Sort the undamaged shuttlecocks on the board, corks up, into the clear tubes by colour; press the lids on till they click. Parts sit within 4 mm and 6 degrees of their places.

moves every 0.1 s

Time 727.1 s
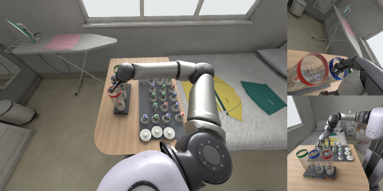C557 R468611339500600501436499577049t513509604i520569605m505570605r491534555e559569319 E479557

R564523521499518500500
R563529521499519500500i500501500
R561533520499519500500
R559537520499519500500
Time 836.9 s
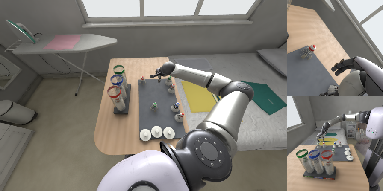C557 R530633373500600500490500599051t512507604i520571606m505570605r491534556e587574301 E479557

R564532512500515500500
R564533511500515500500
R562534511501515500500
R559535510501515500500
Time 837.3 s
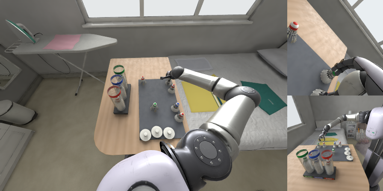C557 R550643377500600500506500600051t512507604i520571606m505570605r491534556e591575296 E479557

R554534509500513500500
R543529507500510499500
R531523505
R518515503
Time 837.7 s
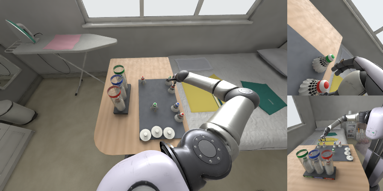C557 R564653380500600499517501599051t512507604i520571606m505570605r491534556e591577295 E479557

hold
hold
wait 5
R498499500
hold
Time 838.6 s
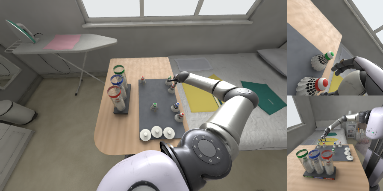C557 R565654380500600500517500599051t512507604i520571606m505570605r491534556e591577296 E479557

hold
hold
R499509499t501506500i500497500m500496500e498507501
R500518499i500496500m500495500
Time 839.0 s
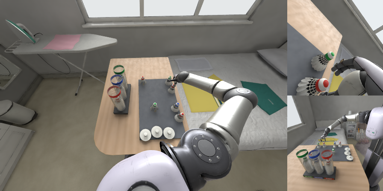C557 R565655380500600500517500599047t512510604i520570606m505569605r491534556e591578296 E479557

R500525499i500496500m500495500
R500523499t500505500i500495500m500495500
R499516499i500495500m500495500
R499509499t500504500i500495500m500495500
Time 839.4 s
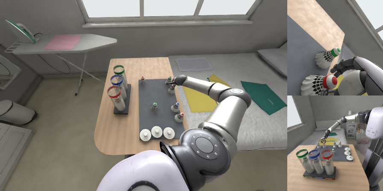C557 R565662380500600500517500599035t513515604i520564606m505562605r491534556e589581297 E479557

Rt500503500i500494500m500495500
Rt500503500i500494500m500495500
Rt500504500i500494500m500495500
Ri500494500m500495500
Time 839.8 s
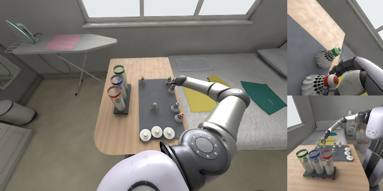C557 R565663380500600500517500599025t513519604i520557606m505557605r491534556e589581298 E479557

Rt500504500i500494500m500495500
R498497499t500504500i500494500m500495500
R494488497500499500500t500499500i500493500m501500500
R488477494500498500500t500502499i500498499m500499499r500500499
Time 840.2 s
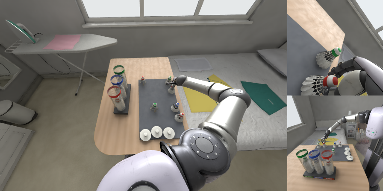C557 R564661380500600500516500599022t513518605i520552606m505554606r491534556e589581297 E479557

R476464490500494500500
R465454485500490500500r500500498
R456448481500486500500t500503500
R451446479500485500500
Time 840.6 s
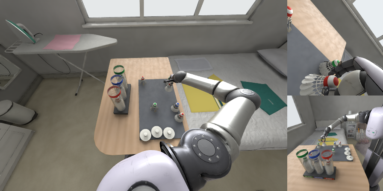C557 R554648376500600500506500600022t513519604i520553605m505554605r491534554e592577294 E479557

R448447478500484500500
R446448477500484500500
R445449476500484500500
R443450476500484500500
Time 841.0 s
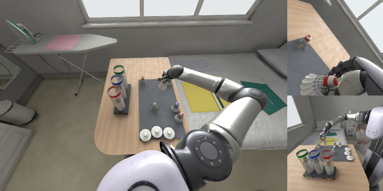C557 R537632369500600500489500599022t513519605i520553605m505554605r491534554e593574293 E479557

R442452475500484500500
R441454475499484500500e489494513
R441455475499484500500e486494519
R440456474499483500500e482494521
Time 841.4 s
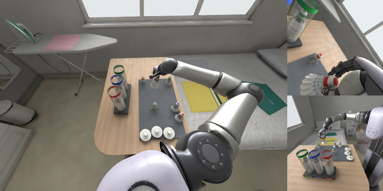C557 R519617361500600500472500596022t513519605i520553605m505554605r491534554e590571297 E479557

R439458474500484500500e478493524
R438460473500484500500
R436462473500484500500
R435464473500484500500
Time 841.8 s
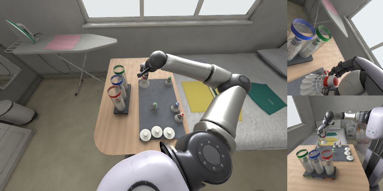C557 R500605353500600500456500590022t513519605i520553605m505554605r491534554e583569305 E479557

R434467472500484500500
R433470472500484500500
R432475471500484500500e452488526
R431480470500484500500e448490524
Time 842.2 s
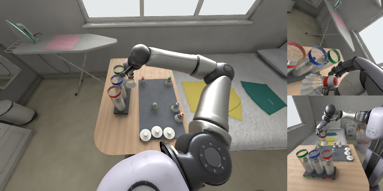C557 R479596345501600500441500581022t513519605i520553605m505554605r491534554e569564314 E479557

R432489471500485500500e447494521
R436495472500487501500
R446501477500491501500
R459505482
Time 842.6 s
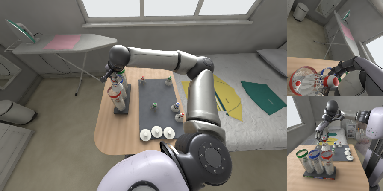C557 R461594337500600500431500572022t513519605i520553605m505554605r491534554e553562320 E479557

R475507488
R487508493
R495506497
hold
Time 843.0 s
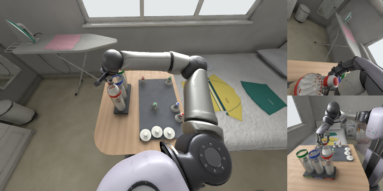C557 R456597335500600500430500572022t513519605i520553605m505554605r491534554e548562321 E479557

R499502499
hold
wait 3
R500499499
hold
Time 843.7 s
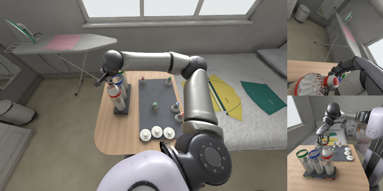C557 R456597335500600500430500572022t513519605i520553605m505554605r491534554e548562321 E479557

R501499499
hold
hold
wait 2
R499499503
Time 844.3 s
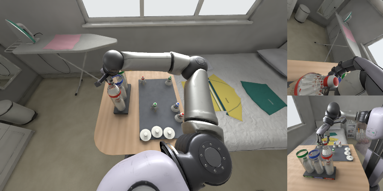C557 R456597335500600500430500572022t513519605i520553605m505554605r491534554e548562321 E479557

R499499508
R499501508
R499504505
R499505501
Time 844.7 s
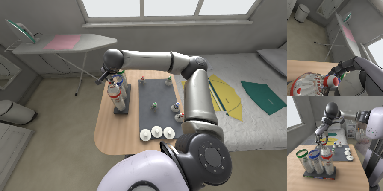C557 R456597337500600500430500572022t513519605i520553605m505554605r491534554e548562321 E479557

R499506499
R499506499
R499506499
hold
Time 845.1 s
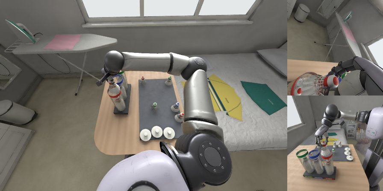C557 R456599337500600500430500572022t513519605i520553605m505554605r491534554e548563321 E479557

hold
hold
R499497500
R500492499
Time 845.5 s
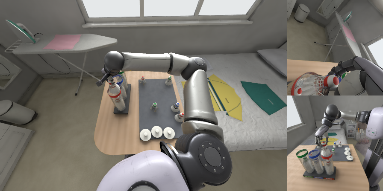C557 R456599337500600500430500572022t513519605i520553605m505554605r491534554e548563321 E479557

R499493499
R499496499
hold
hold
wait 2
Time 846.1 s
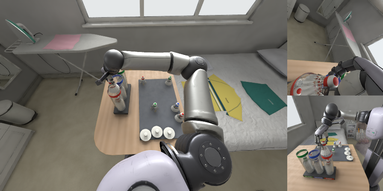C557 R456598337500600500430500572022t513519605i520553605m505554605r491534554e548562321 E479557

hold
R499500499
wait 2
R499499495
R499499491e500502500
R499499491e499504501
R499500493e498504501
